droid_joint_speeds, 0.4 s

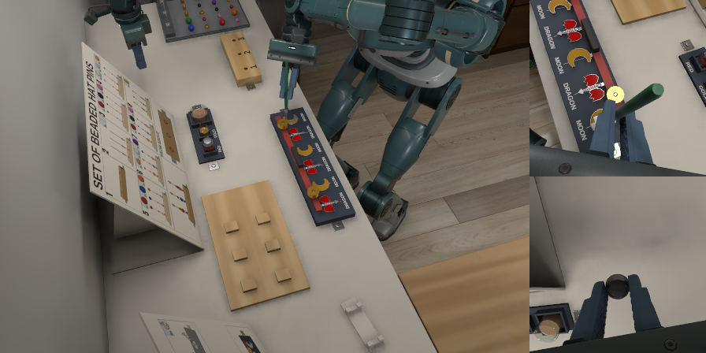R joints 109 46 -104 60 -79 95 -143, 565 -391 118, 1 0 -100, -41 -91 0, 24. L joints 118 -4 -103 105 -93 95 -47, 395 -37 103, 54 28 -80, 46 -89 0, 7. Torso joints 248. Base. Camera 1025 534 843, -43 -45 -78, -70 72 -3

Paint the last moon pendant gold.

[0.00, 0.00, 0.00, 0.00, 0.00, 0.00, 0.00, 0.84, 0.02, 0.11, 0.00, 0.18, 0.00, 0.01, 0.07, 1.00, 0.000, 0.000, 0.000, 0.000]
